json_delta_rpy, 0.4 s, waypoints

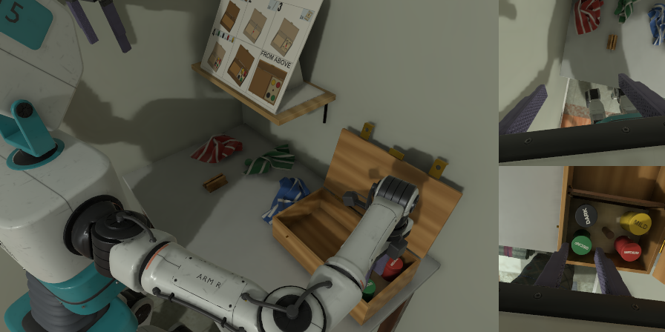R 382 -596 123, 0 0 -100, 94 -34 0, 47. L 404 180 528, 17 0 -99, 0 -100 0, 128. Base. Camera -99 -637 818, 61 46 -64, 57 -82 -5

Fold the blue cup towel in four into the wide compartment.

{"right": {"position": {"x": -0.3, "y": 0.0, "z": 9.3}, "rotation": {"roll": 0.1, "pitch": 0.1, "yaw": 0.1}}, "base": {"forward": -0.2, "left": 0.0, "turn_left": 0.0}}
